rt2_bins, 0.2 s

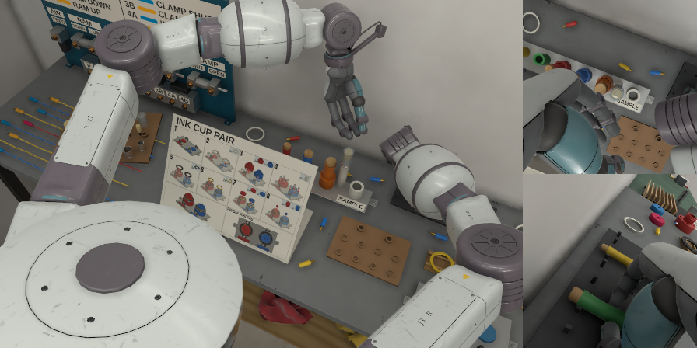R 897 -229 8, 8 0 -100, 13 -99 1, 7, tips 24 37 133, 27 75 136, 8 54 93. L 772 -11 297, -40 -71 -58, -26 -52 81, 25, tips 22 -35 153, 33 -80 154, 9 -80 154. Base. Camera 40 -209 1059, 51 33 -80, 55 -84 1

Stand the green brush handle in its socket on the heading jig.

0 128 128 128 128 128 128 247 129 131 127 128 126 127 128 128 125 128 128 128 128 128 128 197 128 129 129 128 126 128 129 126 128 128 128 128
